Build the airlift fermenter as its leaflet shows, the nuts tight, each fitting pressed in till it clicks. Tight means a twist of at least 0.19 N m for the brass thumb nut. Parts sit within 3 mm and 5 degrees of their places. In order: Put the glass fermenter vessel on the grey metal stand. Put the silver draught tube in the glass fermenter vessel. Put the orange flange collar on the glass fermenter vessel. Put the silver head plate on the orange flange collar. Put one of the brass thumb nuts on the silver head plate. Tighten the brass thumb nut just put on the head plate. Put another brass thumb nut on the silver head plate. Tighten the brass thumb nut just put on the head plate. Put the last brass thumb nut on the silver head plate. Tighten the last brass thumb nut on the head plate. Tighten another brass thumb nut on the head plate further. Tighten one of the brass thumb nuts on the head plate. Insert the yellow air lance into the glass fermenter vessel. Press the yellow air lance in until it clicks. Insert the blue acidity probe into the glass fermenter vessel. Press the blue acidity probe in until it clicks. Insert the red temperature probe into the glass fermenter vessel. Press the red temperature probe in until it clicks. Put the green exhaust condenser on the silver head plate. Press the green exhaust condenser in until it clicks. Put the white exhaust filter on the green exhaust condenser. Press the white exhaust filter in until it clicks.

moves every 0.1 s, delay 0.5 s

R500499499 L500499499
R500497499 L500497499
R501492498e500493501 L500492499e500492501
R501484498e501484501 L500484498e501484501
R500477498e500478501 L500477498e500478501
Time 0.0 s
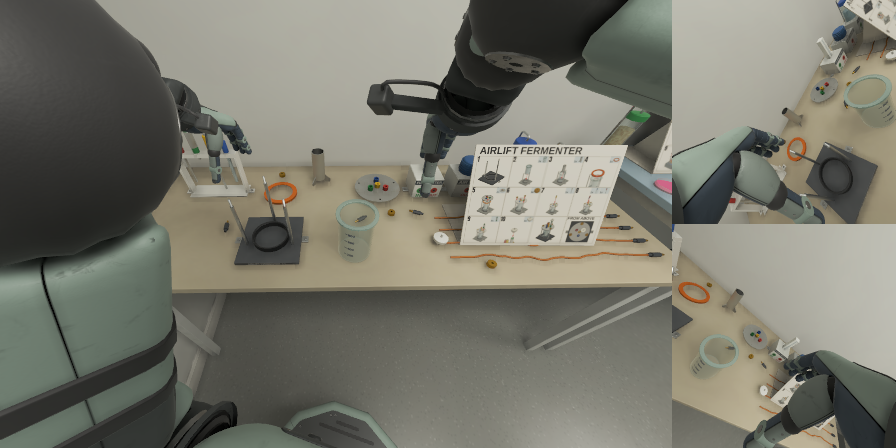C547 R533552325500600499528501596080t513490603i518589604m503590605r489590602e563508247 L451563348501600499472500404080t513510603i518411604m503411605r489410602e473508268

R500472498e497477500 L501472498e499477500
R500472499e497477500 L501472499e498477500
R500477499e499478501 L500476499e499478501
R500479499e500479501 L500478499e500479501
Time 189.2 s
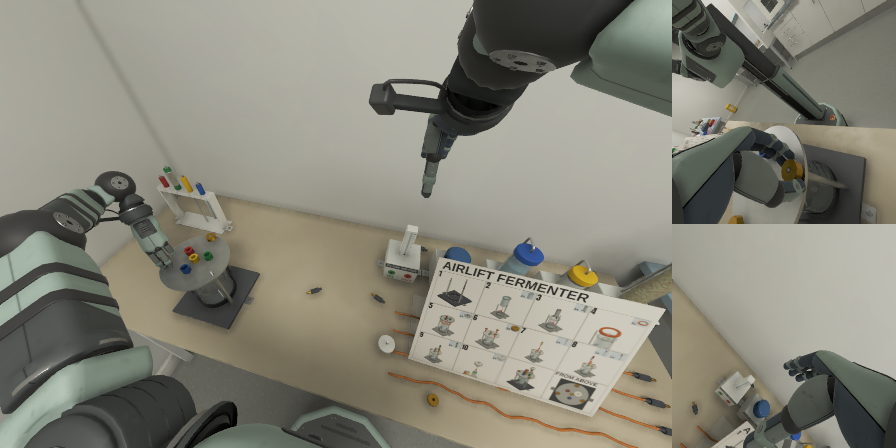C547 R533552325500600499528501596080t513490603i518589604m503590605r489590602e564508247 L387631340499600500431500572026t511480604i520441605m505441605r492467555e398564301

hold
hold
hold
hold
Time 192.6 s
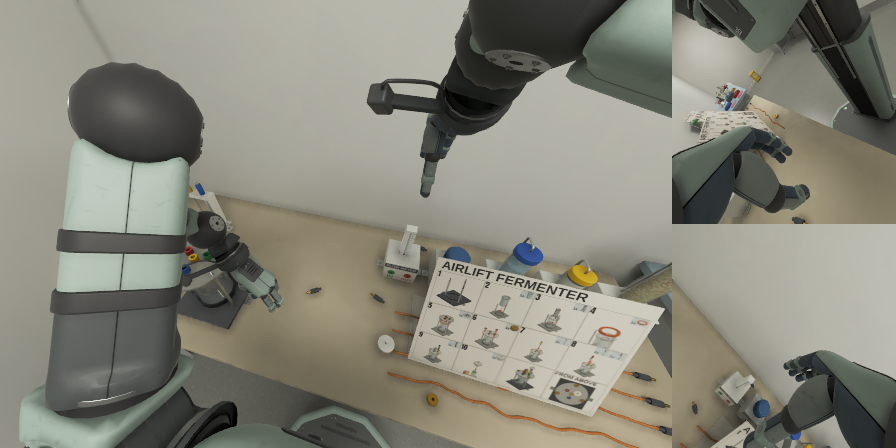C547 R533552325500600499528501596080t513490603i518589604m503590605r489590602e563508247 L461629309499600500411499545039t512487604i520435605m505434605r492466555e459524301

L551515478501494499500e506504500
L551515478501494499500e508507502
L551515479501493500500e511510503
L551515479500493500500e514513504
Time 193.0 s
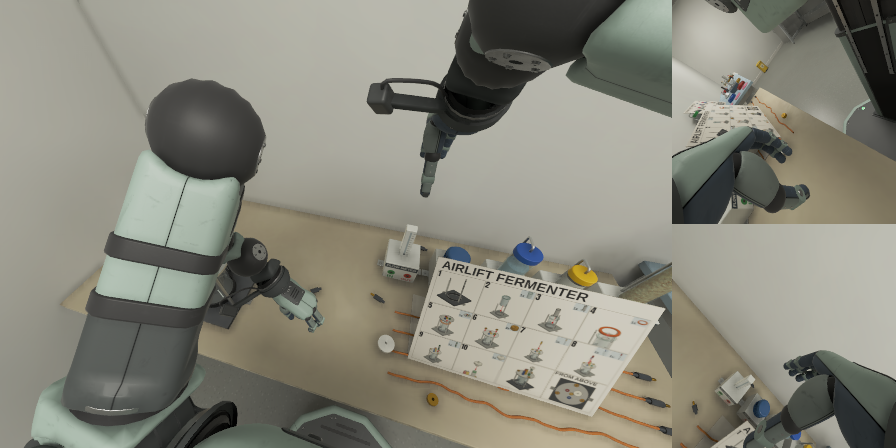C547 R533551325500600499528501596080t513490603i518589604m503590605r489590602e563508247 L482635300499600499407499536039t512487604i520435605m505434605r492466555e473526299

L552515478500493499500e517517504
L552515478500493499500e519520504
L551515478500493499500e520523504
L551515477501494499500e521527505
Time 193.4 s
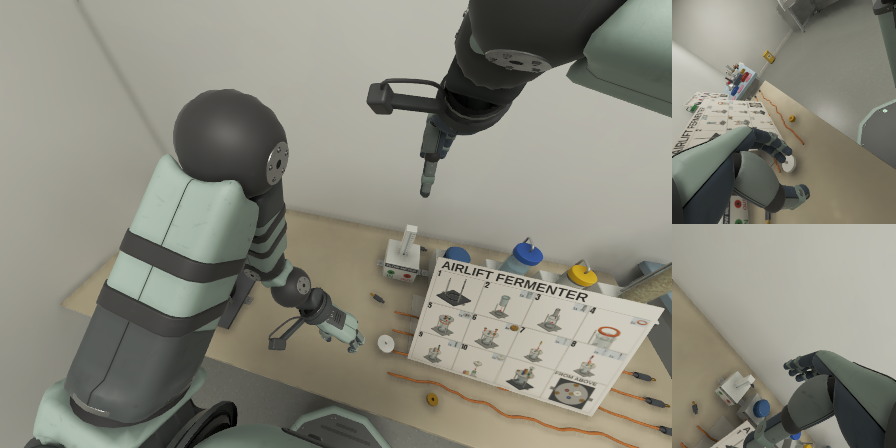C547 R533551325500600499528501596080t513490603i518589604m503590605r489590602e563507247 L504642291499600500404499527039t512487604i520435605m505434605r492467555e477528298

L551515477501494500500e521532505
L550515478500493500500e521537505
L544519480500494500500e519544506
L537523484501495499500e515549507
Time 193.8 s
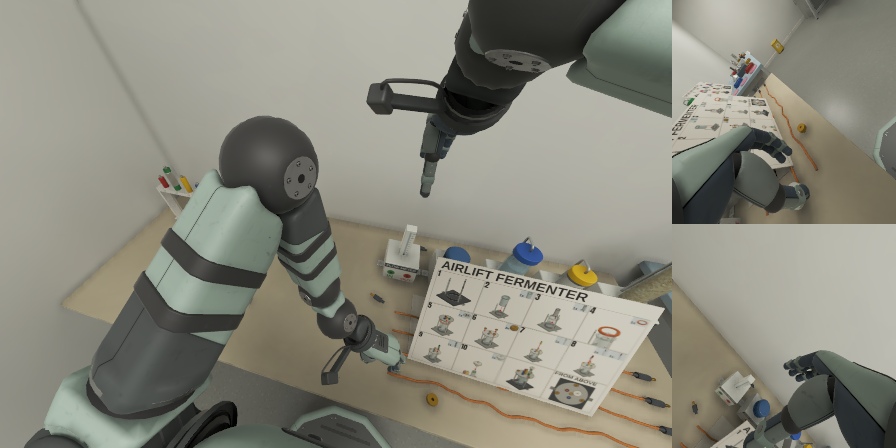C547 R533551325500600499528501596080t513490603i518589604m503590605r489590602e562507247 L528649282499600500401499516039t512487604i520435605m505434605r492467555e486537300

L522523490501497499500e507547509
L508520496e499537510
L500512500500500500500e497522507
L498505500
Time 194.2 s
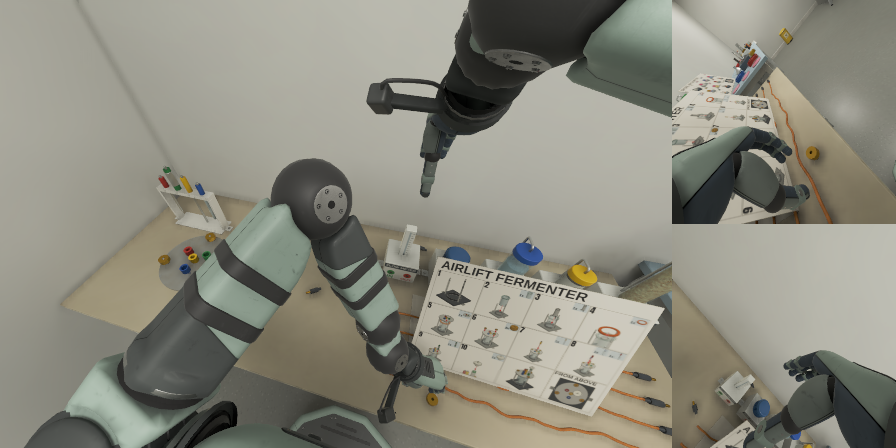C547 R533551325500600499528501596080t513490603i518589604m503590605r489590602e562507247 L549656273500600499400500506039t512487604i520435605m505434605r492466555e495552302

L498500499500500500500
hold
hold
hold
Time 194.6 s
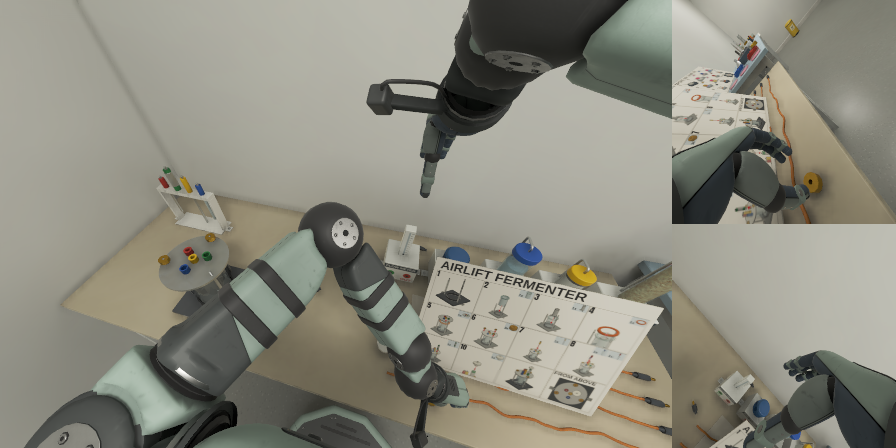C547 R533552325500600499528501596080t513490603i518589604m503590605r489590602e562508247 L557665269500600500400500502039t512487604i520435605m505434605r492466555e496566305

hold
hold
hold
L498500500
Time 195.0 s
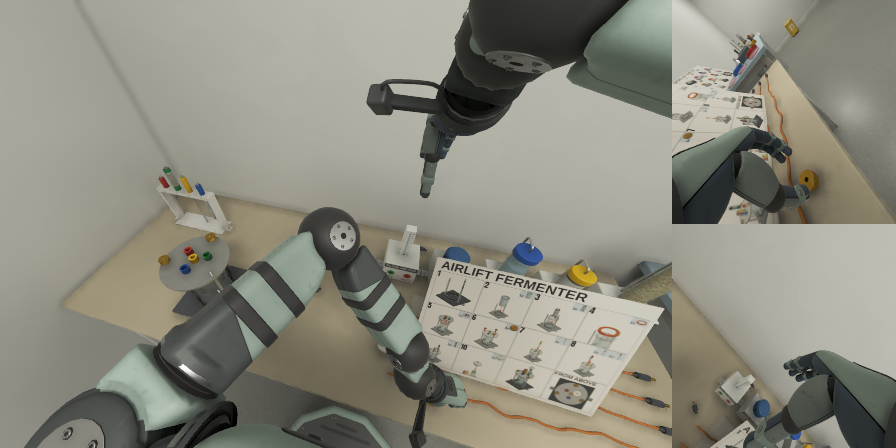C547 R533552325500600499528501596080t513490603i518589604m503590605r489590602e562508247 L557666270500600500400500502039t512487604i520435605m505434605r492466555e496567305

hold
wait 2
L499506502e495510505
L498514504e492523509
L498518503e490529510
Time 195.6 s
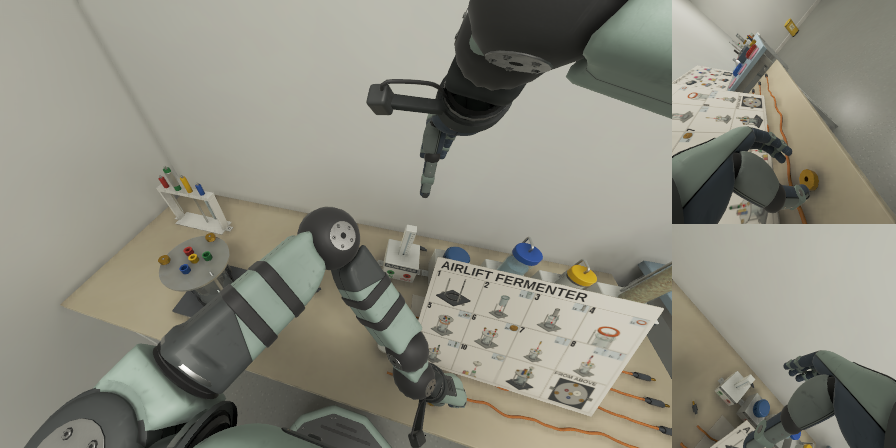C547 R533552325500600499528501596080t513490603i518589604m503590605r489590602e562508247 L556666270500600500400500502039t512487604i520435605m505434605r492466555e495567306

L498518501e491527508
L499515499e493524504
L499511499e495517502
L499506499e496510502
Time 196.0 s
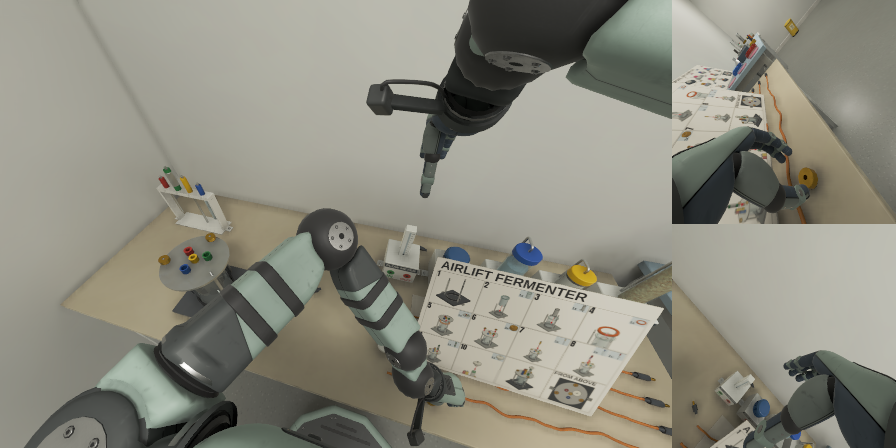C547 R533552325500600499528501596080t513490603i518589604m503590605r489590602e562508247 L556668271500600500400500502039t512487604i520435605m505434605r492466555e495569306

Le498504501
hold
Lt501498500i500502500m500502500
Lt501495500i500506500m500506500
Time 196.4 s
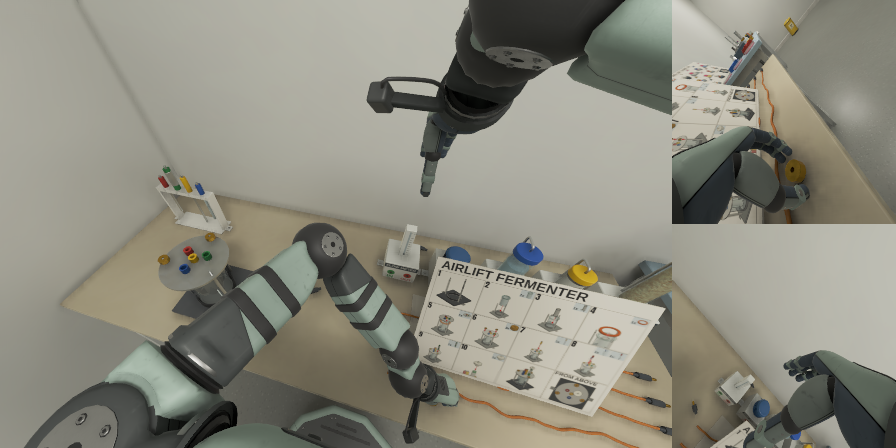C547 R533551325500600499528501596080t513490603i518589604m503590605r489590602e562508247 L556675271500600500400500502039t512487604i520435605m505434605r492466555e492580309

Lt500491501i500509500m500509500
Lt500489500i500510500m500510500
Lt500489500i500506500m500508500
Lt500496500i500506500m500506500
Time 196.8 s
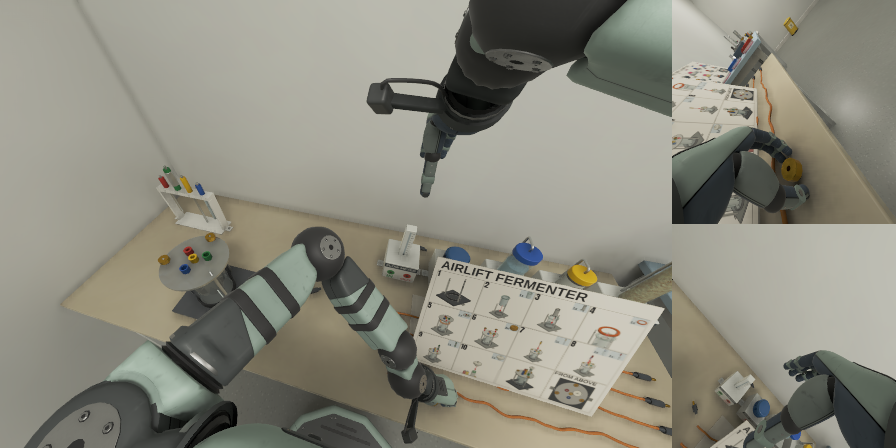C547 R533551325500600499528501596080t513490603i518589604m503590605r489590602e562507247 L556676271500600500400500502039t512486604i520435605m505434605r492466555e491582309

Lt500498499i499503499m500502499
Lt501492497i499505498m500504498r500500499
Lt502485495i499506497m500505497r500500497
Li499507498
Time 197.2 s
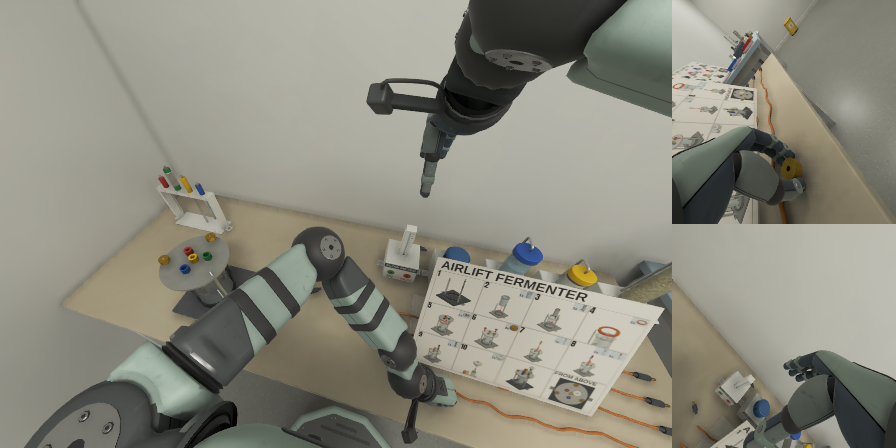C547 R533551325500600499528501596080t513490603i518589604m503590605r489590602e562507247 L556676271500600500400500502021t512478605i520444606m505444606r492466555e491582309

Lt501485496i499508498m500506498
L500499499t501486496r500500498
Li499509498r500500498
Lm500507497r500500498
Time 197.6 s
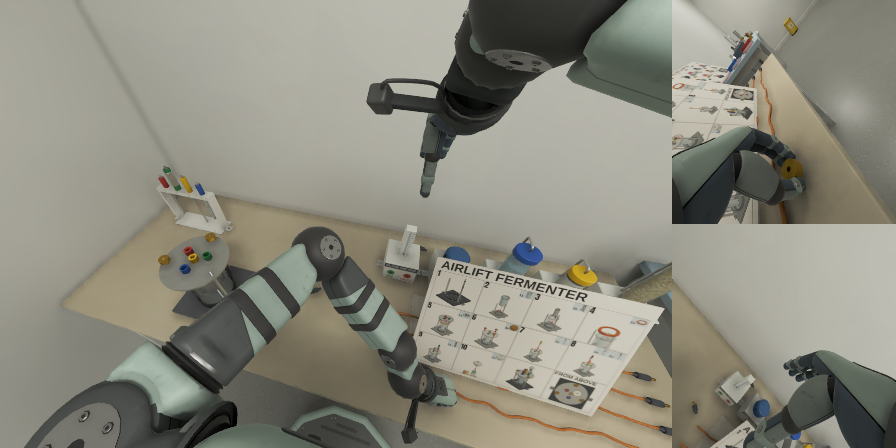C547 R533551325500600499528501596080t513490603i518589604m503590605r489590602e562507247 L556676271500600500400500502019t513477604i520446605m505446605r492466555e491582309

hold
L499497500r500500498
L498484500
L496470503500499500500
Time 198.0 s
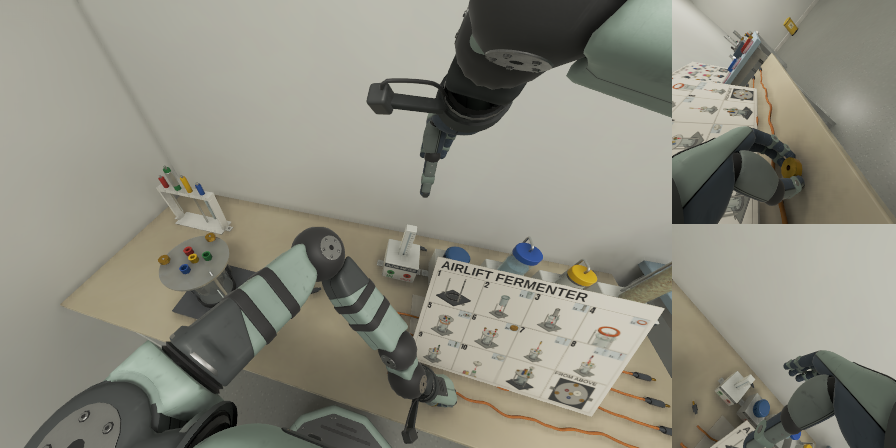C547 R533551325500600499528501596080t513490603i518589604m503590605r489590602e562507247 L556676271500600500400500502018t513476604i520445605m505446605r492466551e491582309

L488464513500495500500r500499499
L477465525500490500500
L468472535500487500500
L464480540500486500500e457481518
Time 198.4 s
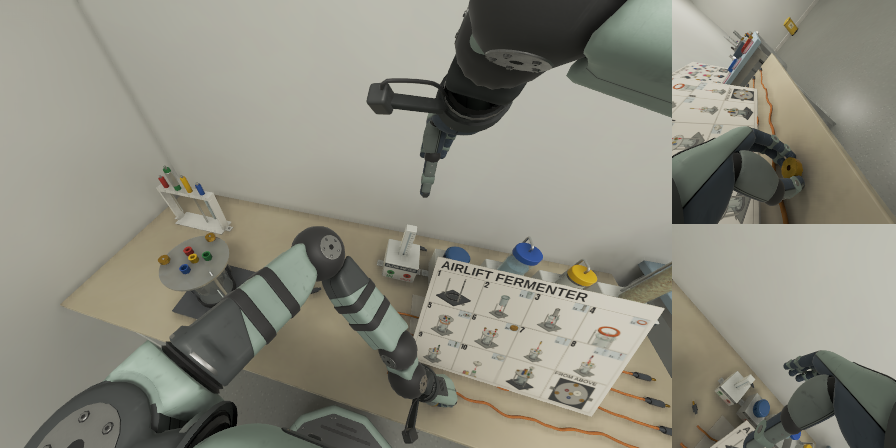C547 R533551325500600499528501596080t513490603i518589604m503590605r489590602e562507247 L556675271500600500400500502018t513476604i521446606m505446605r492466549e491582309

L462484542500485500500r500499499e454485516
L462485542500484500500e454485512
L463485541500484500500
L462485541500485500500
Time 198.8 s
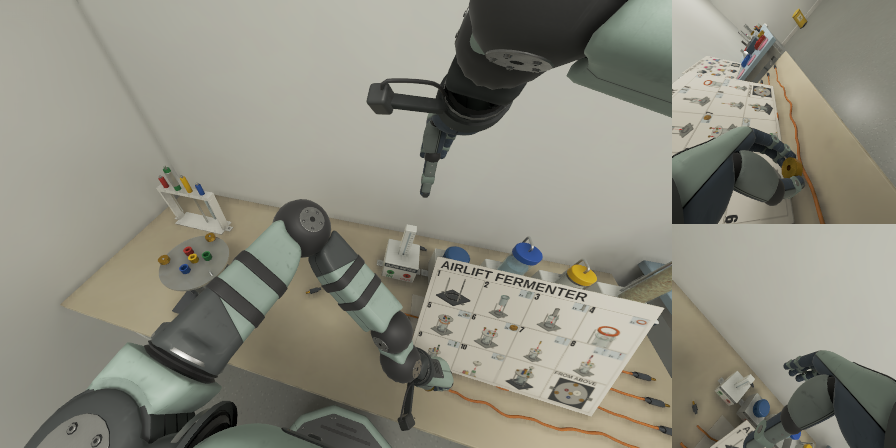C547 R533551325500600499528501596080t513490603i518589604m503590605r489590602e562508247 L548660281500600500400500490018t513476604i521446606m505446605r492465548e481568315

L461485540500485500500
L460485538501484501500
L458484535500484501500e455487495
L456483532500484500500e452489492
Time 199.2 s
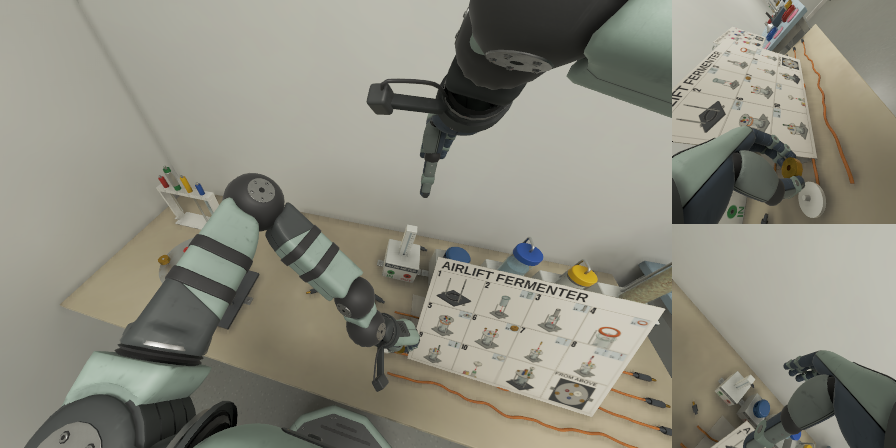C547 R533551325500600499528501596080t513490603i518589604m503590605r489590602e562507247 L534654296500600500404500471018t513476604i521446606m505446605r492465547e467563319

L453483529500483500500e451489488
L452483526500483500500e453490484
L450482522500483501500e452490480
L449481519500483501500e453493477
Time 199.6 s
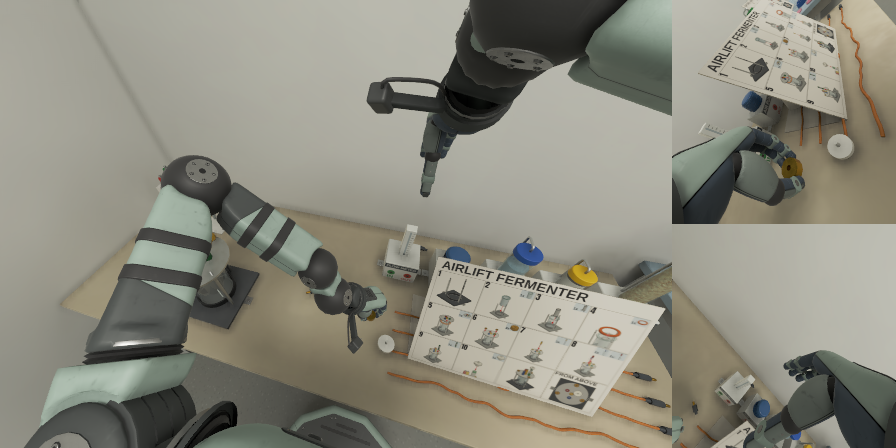C547 R533551325500600499528501596080t513490603i518589604m503590605r489590602e563507247 L518648313500600500413500451018t513476604i521446606m505446605r492465547e448556320

L448481515501483501500
L447482511501484500500
L446482507500484500500
L445481504500484501500
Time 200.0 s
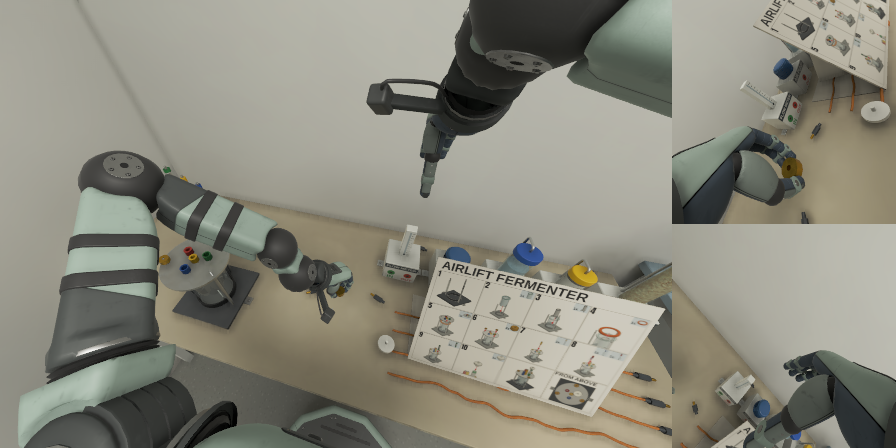C547 R533551325500600499528501596080t513490603i518589604m503590605r489590602e563507247 L499641325500600499428500431018t513476604i521446606m505446605r492465547e427551315

L445481501500484501500
L446482499500484501500
L446482498500484501500
L449482498500486501500
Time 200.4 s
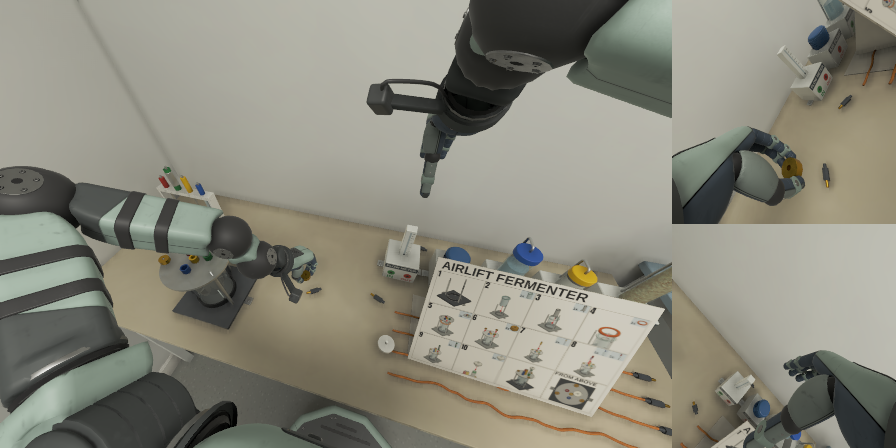C547 R533552325500600499528501596080t513490603i518589604m503590605r489590602e563507247 L476634332500600500446500416018t513476604i521446606m505446605r492465547e407549304

L463487498500490501500
L478492498500494501500t502486496i498509497m499506498r500499500
L487495499500496501500
L490495499500496501500
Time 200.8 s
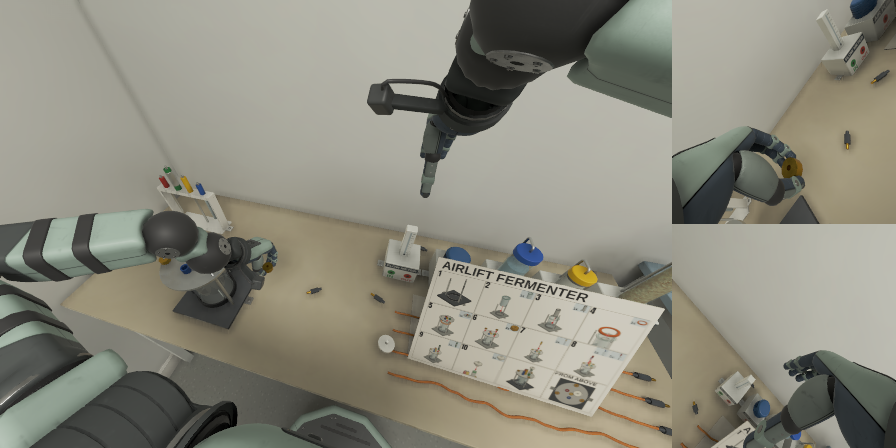C547 R533552325500600499528501596080t513490603i518589604m503590605r489590602e563508247 L454627333500600500467500406018t513476604i521446606m505446605r492465547e388557287

Re498500501 L490495499500497501500e498504495
Re498500500 L489495498500497500500e497501493
L488496498500497500500e496500492
Re500500501 L488495499500496500500e497498492
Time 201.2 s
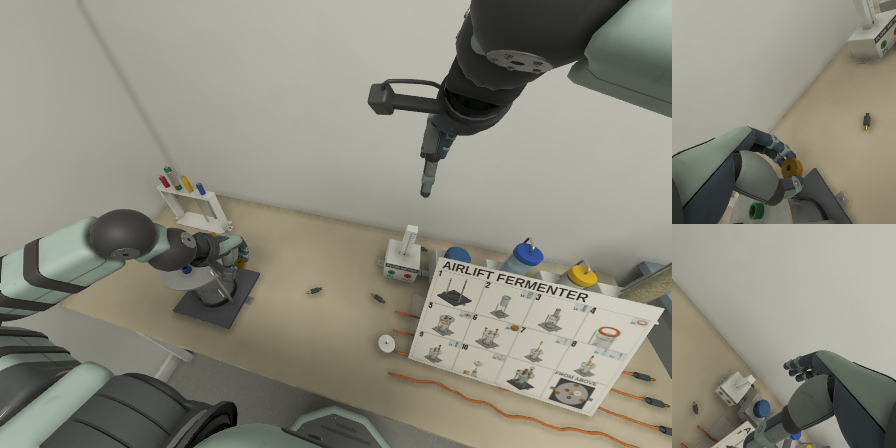C547 R533552325500600499528501596080t513490603i518589604m503590605r489590602e564508247 L440622332500600500479500402018t513476604i520446606m505446605r492464547e380574276

L489494499500496500500e497498493
Re500501502 L482496498500495501500e496500487
Re500501502 L470495499501491501500e494501478
L468501498500491500500e493502476
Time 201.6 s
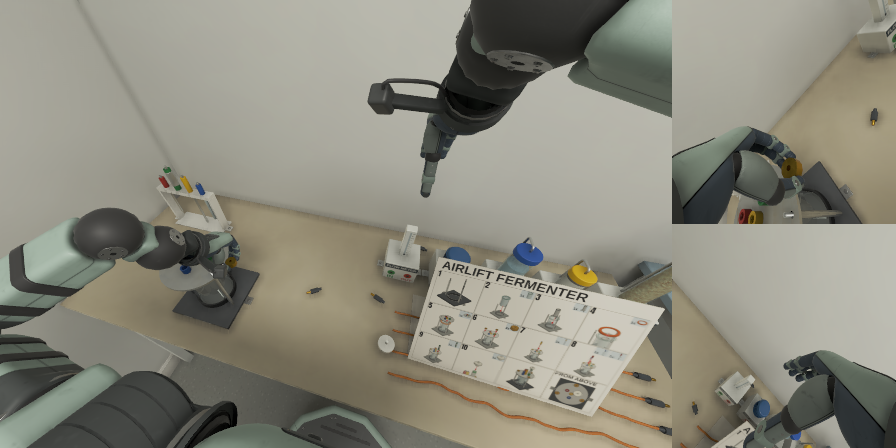C547 R533551325500600499528501596080t513490603i518589604m503590605r489590602e563507247 L435621332500600499484499401018t513476604i520446606m504446605r492464547e379576273

L481508498500495500500e495501483
L494510498e497499491
L500506499e500500497
hold
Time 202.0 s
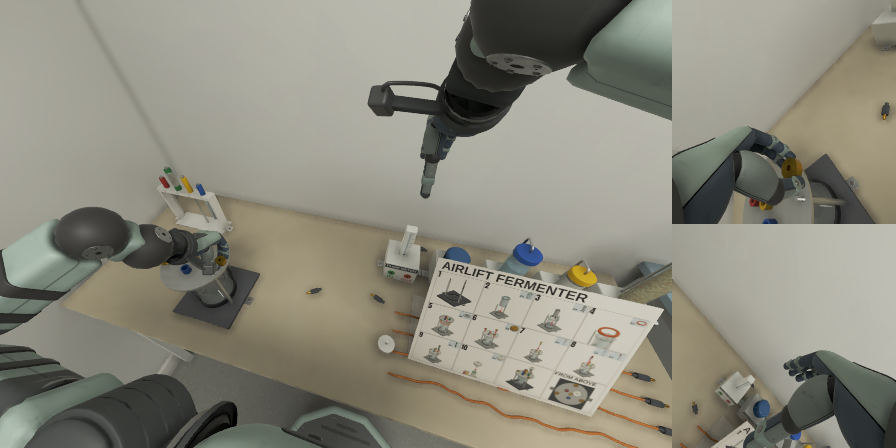C547 R533552325500600499528501596080t513490603i518589604m503590605r489590602e563508247 L428620332500600499491499400018t513476604i520446606m504446605r492464547e378577269

hold
hold
hold
hold
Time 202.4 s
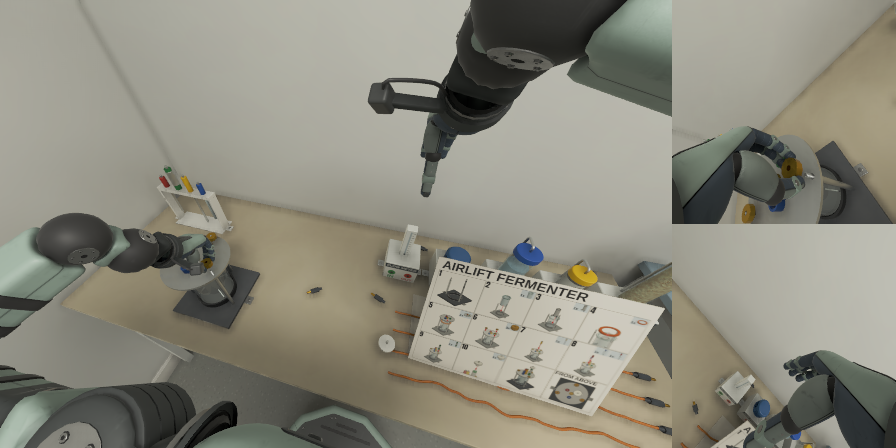C547 R533551325500600499528501596080t513490603i518589604m503590605r489590602e564508248 L421622332500600499498499400018t513476604i520446606m504446605r492464547e376576262

L502499499
L503498499
hold
Lt501487496m501505498
